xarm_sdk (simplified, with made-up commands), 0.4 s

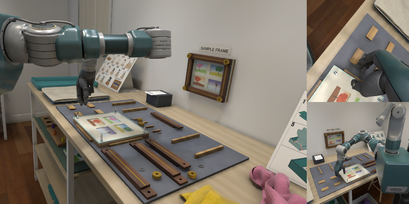R 362 -202 898, -38 -27 -89, 72 52 -46, 27, tips 16 41 124, 21 84 126, 4 81 126, -10 40 66, -21 39 60. Base. Camera -589 -443 1188, 96 -5 -27, -3 -99 10
arm.set_servo_cartesian([362.0, -202.0, 898.3, -152.5, 0.0, 125.5])
arm.set_gripper_position(235)
arm.move_thumb(16.0, 40.8, 123.7)
arm.move_index(21.4, 83.5, 126.4)
arm.move_middle(4.3, 81.2, 125.6)
arm.move_ring(-10.0, 39.9, 66.2)
arm.move_little(-21.4, 39.0, 59.7)
base.move(0.0, 0.0, 0.0)

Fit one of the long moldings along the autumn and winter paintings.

arm.set_servo_cartesian([362.0, -201.9, 898.0, -152.5, 0.0, 125.5])
arm.set_gripper_position(850)
arm.move_thumb(15.5, -12.2, 122.4)
arm.move_index(23.9, 105.9, 124.8)
arm.move_middle(6.5, 106.6, 125.1)
arm.move_little(-21.1, 38.5, 59.5)
